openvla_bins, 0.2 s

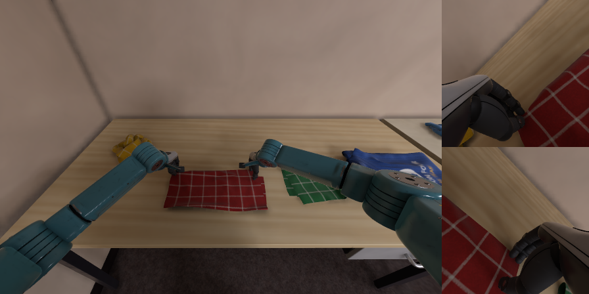R 137 110 711, 0 79 61, 0 -61 79, 35, tips 14 22 124, 21 72 125, 4 72 125. L -187 104 678, 0 74 67, 0 67 -74, 0, tips 15 -45 121, 22 -57 125, 4 -55 123. Base. Head 0 40. Camera 1342, 0 -77 -64

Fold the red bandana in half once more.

128 132 131 128 128 128 97 128 128 128 128 128 128 128 128 128 128 128 128 128 128 128 0 128 128 128 128 128 128 128 128 128 128 128 128 128 128
